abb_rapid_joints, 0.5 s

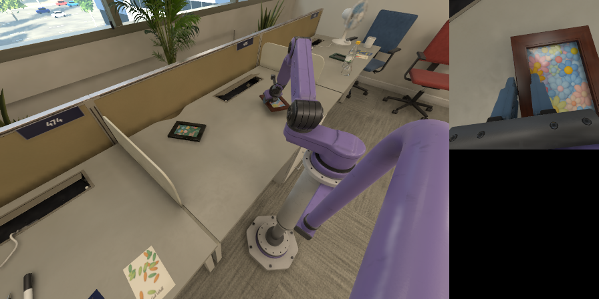R joints -10 66 67 83 118 11 40, 474 -421 65, 46 -38 -80, -54 -84 9, 24. Camera 32 481 674, 44 -50 -75, -74 -67 0
MoveAbsJ [-9.7,65.8,67.2,82.8,117.8,11.0,39.8], vmax, fine, tool0;
g_MoveTo 23.9;

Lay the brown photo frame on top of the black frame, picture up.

MoveAbsJ [-12.4,67.4,65.3,84.7,117.8,11.1,38.9], vmax, fine, tool0;
g_MoveTo 13.9;
